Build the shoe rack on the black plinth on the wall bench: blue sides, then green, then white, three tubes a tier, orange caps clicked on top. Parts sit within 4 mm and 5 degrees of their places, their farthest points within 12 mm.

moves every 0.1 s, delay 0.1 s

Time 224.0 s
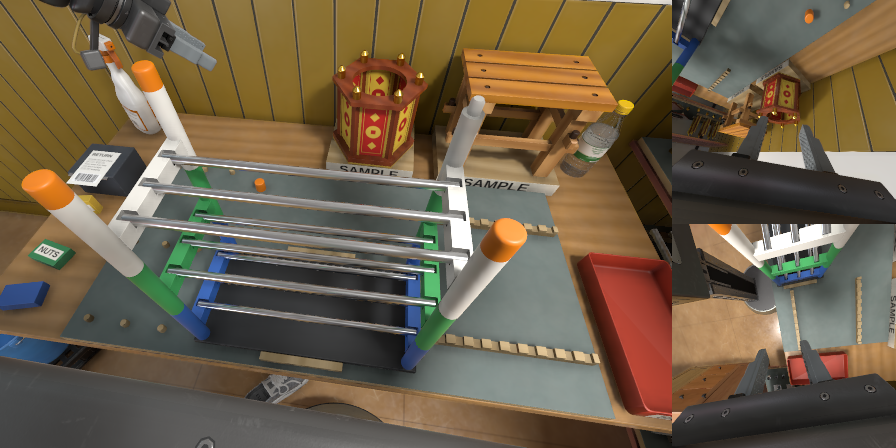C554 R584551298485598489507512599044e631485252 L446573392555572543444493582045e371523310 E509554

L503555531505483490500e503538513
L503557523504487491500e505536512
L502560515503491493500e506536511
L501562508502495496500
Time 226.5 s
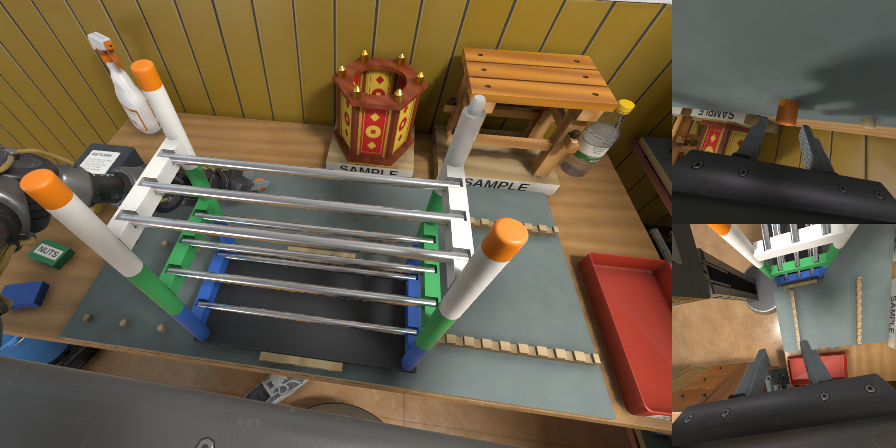C554 R584551298485598489507512599044e631485252 L448666407550558564421500562045e390582323 E509554

L500503500
hold
L500500499500500500460
L500500500500500500460
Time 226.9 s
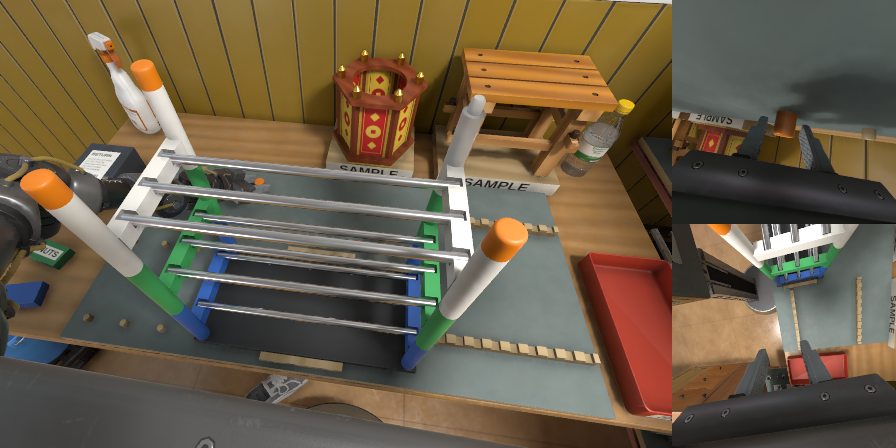C554 R584551298485598489507512599044e631485252 L448669408550558564421500562045e392584323 E509554

L500500500500500500460
L500499500500500500461
hold
hold
hold
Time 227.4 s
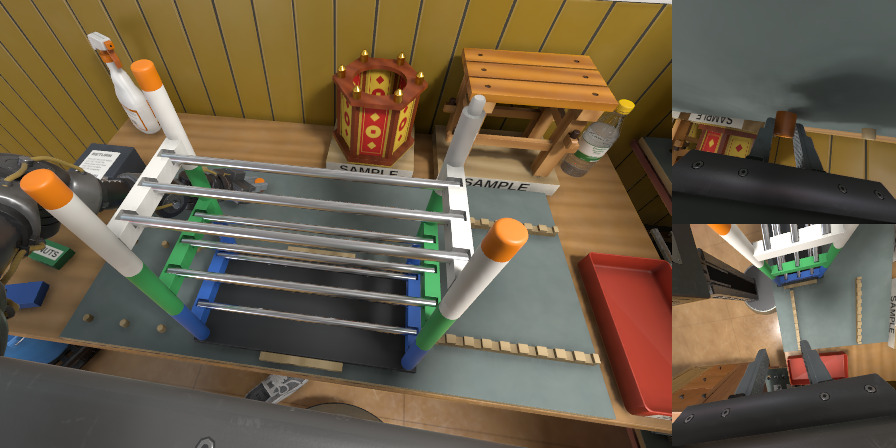C554 R584551298485598489507512599044e631485252 L448669407550558564421500562027e392584323 E509554

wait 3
L500490500
L500478500e491481502
L500460500e484468503
L500449500e479462499
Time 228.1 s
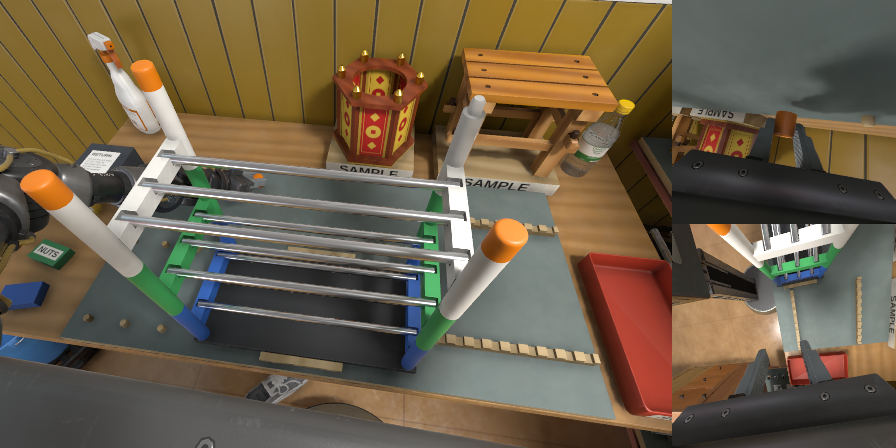C554 R584551298485598489507512599044e631485252 L448663407550558564421500561027e390581323 E509554

L500440500e477460496
L500438500e481460497
L500438500e482461494
L500438500e486463495
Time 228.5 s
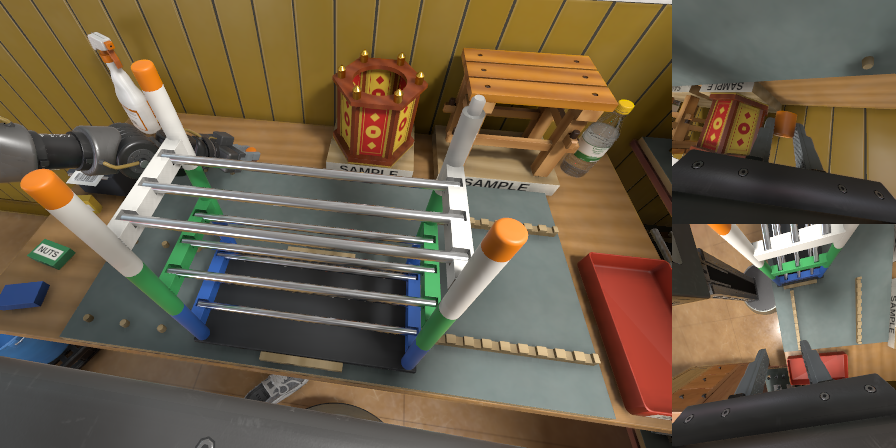C554 R584551298485598489507512599044e631485252 L448637408550558564421499561027e381564322 E509554

L500438501e488463494
L500437500
L501437500
L501437500
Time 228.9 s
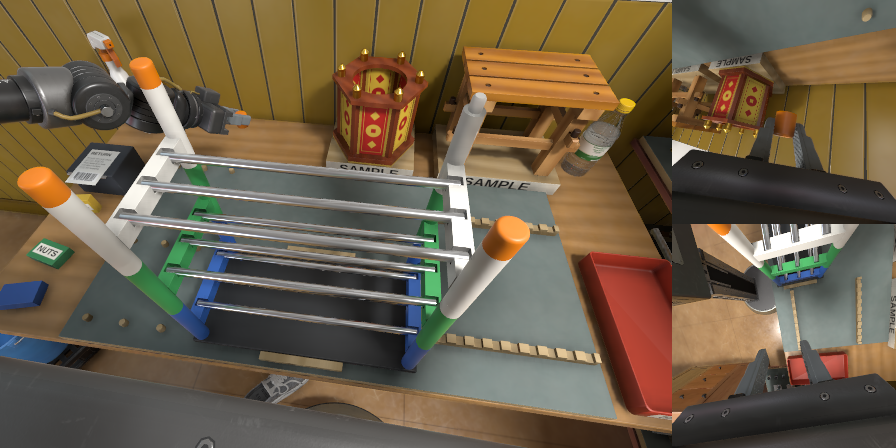C554 R584550298485598489507512599044e631485251 L448610407550558564421499562027e375549319 E509554

L501439500e497468494
L500439501e499466494
L500437501e501468495
L501439499499500500500e502469494
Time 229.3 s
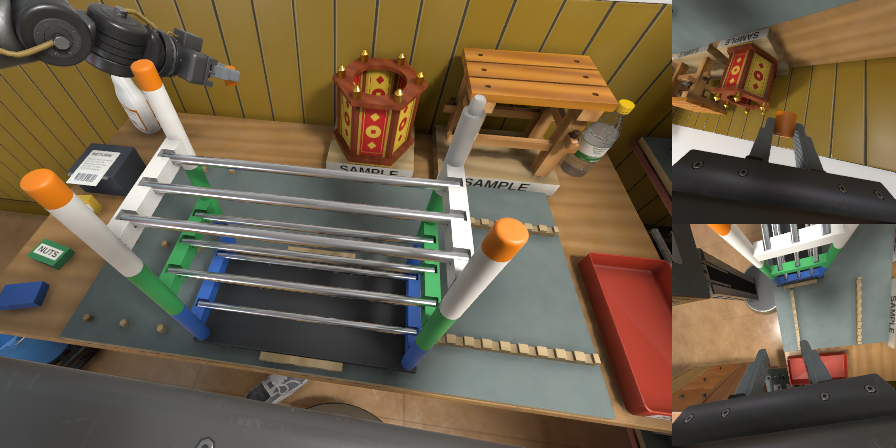C554 R584551298485598489507512599044e631485252 L448585407550558564421500562027e373536316 E509554

L505438497
L510440493500502500500
L522448485499504501500
L533457477499506501500
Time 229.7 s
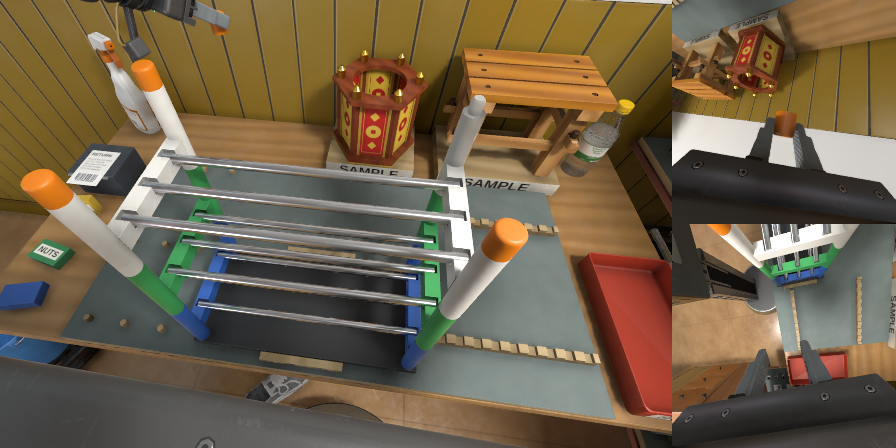C554 R584551298485598489507512599044e631485252 L451560405551558563422500563027e375523314 E509554

L544471470499507502500e515476502
L549484466499508501500e516480504
L552492464499509501500e517484506
L552496463499510501500e519488508
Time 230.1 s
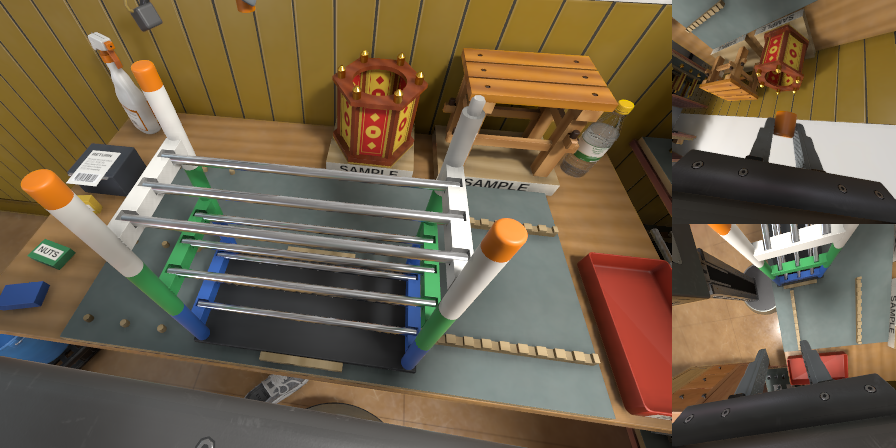C554 R584551298485598489507512599044e631485252 L469549392556560557429499571027e380514315 E509554

L552497463499510500500e521488509
L552497463499510500500e523488509
L552496463499510500500e526488510
L552497462499510500500e528488510
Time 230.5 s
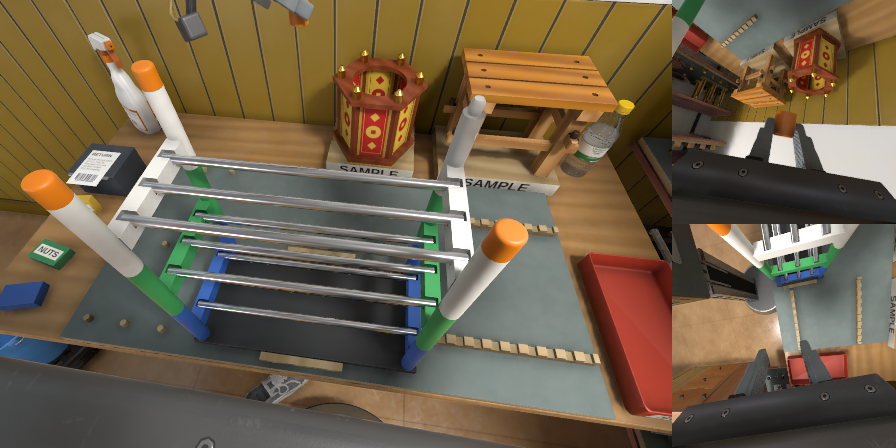C554 R584551298485598489507512599044e631485252 L491547377563562547440500580027e389508318 E509554

L552496463500509500500e530488510
L551497463500509499500e532489509
L551497463500510499500e534489508
L551496463500510499500
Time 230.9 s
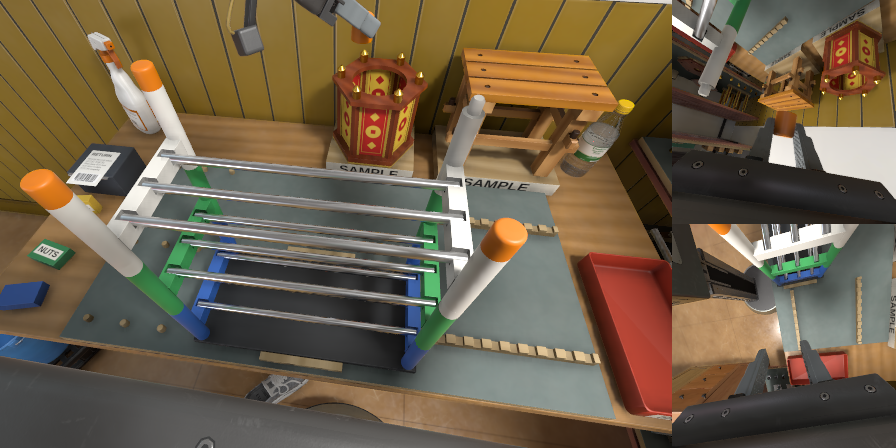C554 R584551298485598489507512599044e631485252 L513546361569562538451500587027e402503322 E509554

L551496462501509498500
L551496463501509498500
L547497466501509498500e538492504
L541500470501508498500
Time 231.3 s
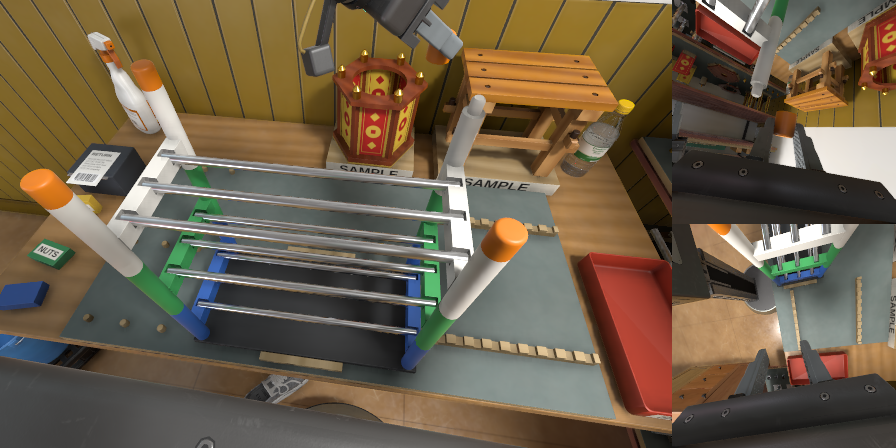C554 R584551298485598489507512599044e631485252 L535545345575560529464500593027e419499325 E509554

L527507480
L513513490500502499500
L504509497
L500503500500501500500
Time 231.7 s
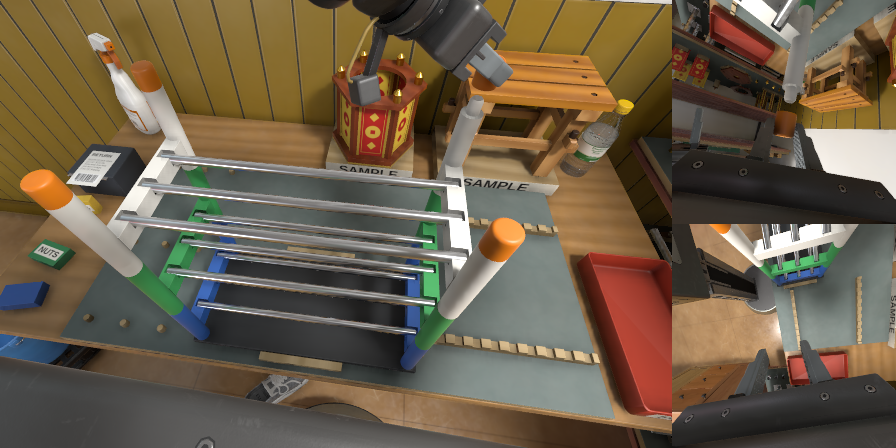C554 R584551298485598489507512599044e631485252 L545548338577558525469500595027e429499327 E509554

L499500500
hold
L500500499
hold
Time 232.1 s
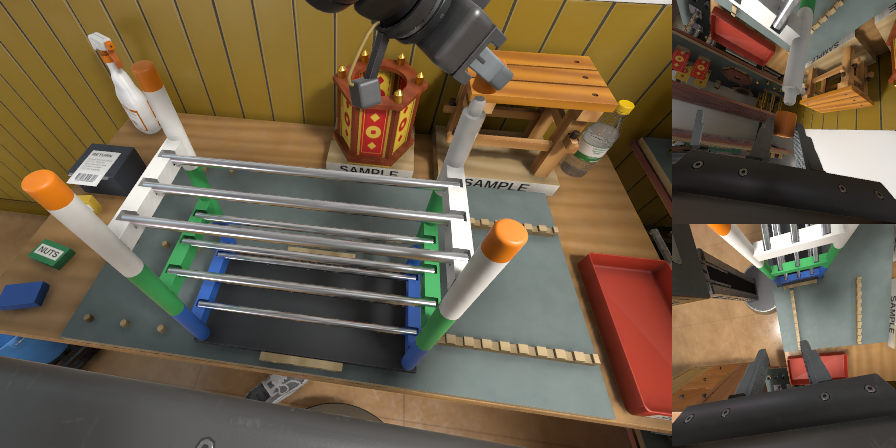C554 R584551298485598489507512599044e631485252 L545548338577558525470500595027e430500328 E509554

L499503500
L499508500
L499512500
L500514499
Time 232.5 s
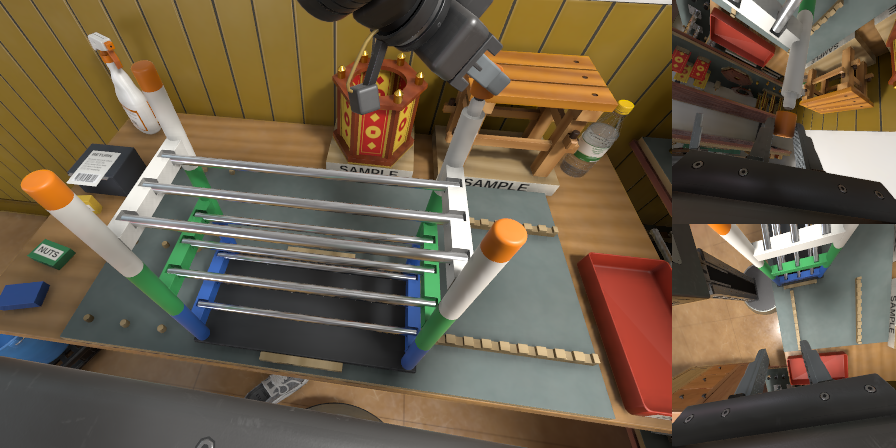C554 R584551298485598489507512599044e631485252 L545551338577558525470500595027e430501328 E509554

L500515500
L500515500
L500513500e502506503
L500512500e502505502
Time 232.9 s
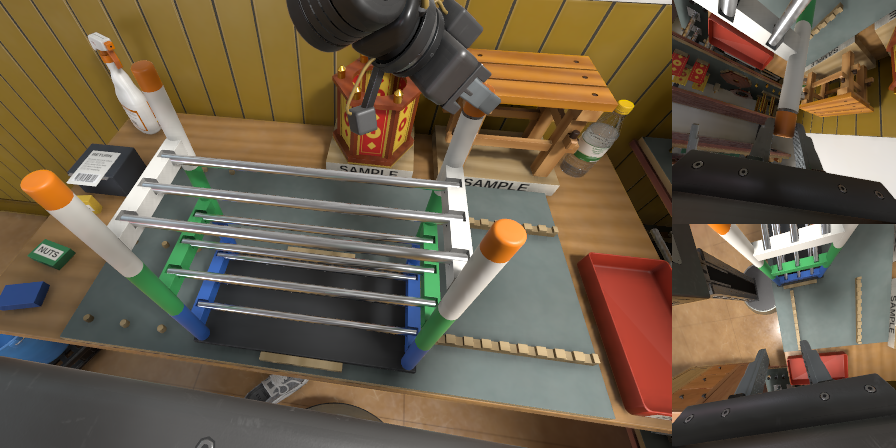C554 R584551298485598489507512599044e631485252 L545557338577558525470500595027e430504330 E509554

L500511500499500501500
L500512500
hold
hold
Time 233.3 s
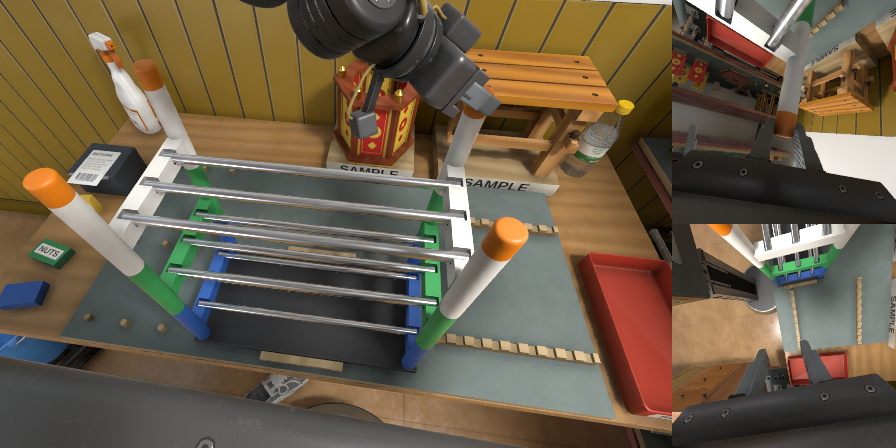C554 R584551298485598489507512599044e631485252 L545557338578557525469499595027e431505331 E509554

hold
L500505499
L500500499
L500499499
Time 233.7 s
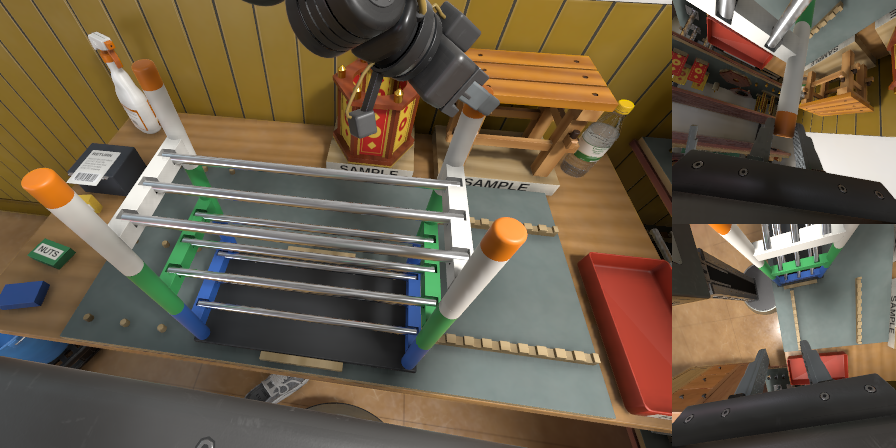C554 R584551298485598489507512599044e631485252 L545557338578558525470499595027e430505331 E509554

L500498499
hold
hold
hold
